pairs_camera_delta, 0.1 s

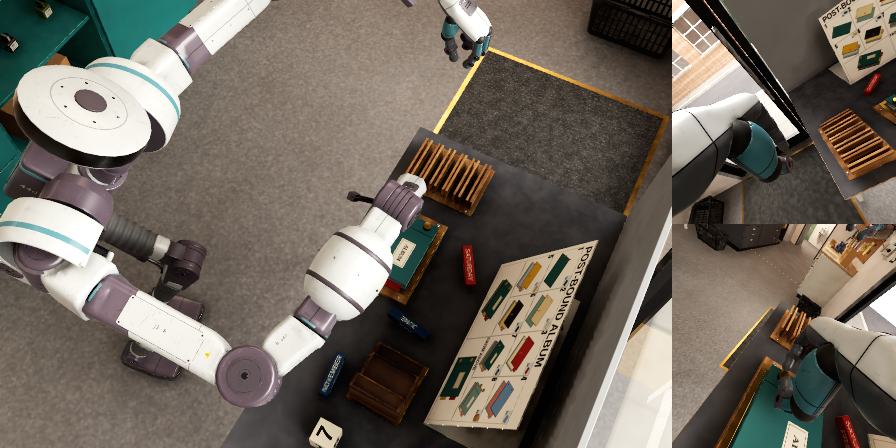R 157 -25 1684, 0 49 87, 46 -77 44, 3, tips 24 40 133, 27 73 135, 9 54 90. L 288 -381 1636, 1 49 87, -87 -43 25, 2, tips 21 -41 153, 24 -74 155, 9 -54 92. Base. Camera 2372, -1 -49 -87

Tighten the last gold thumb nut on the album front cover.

R: position x=-1 y=+2 z=-1 rotation rx=+0.3 ry=+10.8 rz=+18.0 grip=-3 thumb thumb_x=+1 thumb_y=+5 thumb_z=-1 index index_x=+0 index_y=-3 index_z=-1 middle middle_x=+0 middle_y=+0 middle_z=-4 | L: position x=+0 y=+0 z=+0 grip=+1 thumb thumb_x=+0 thumb_y=+1 thumb_z=+1 index index_x=+0 index_y=+0 index_z=+0 middle middle_x=+0 middle_y=+0 middle_z=+0 | base forward=+0 left=+0 turn_left=+0.0
